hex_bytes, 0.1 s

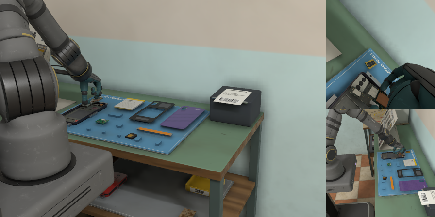R -230 430 1167, 1 100 2, 47 -3 88, 18, tips 14 17 91, 15 59 92, 5 37 55. Base. Camera 1278, -1 36 93, 100 3 0

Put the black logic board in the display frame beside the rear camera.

7FF7FE82581A8B1805F65800800800800800800800800800800800800
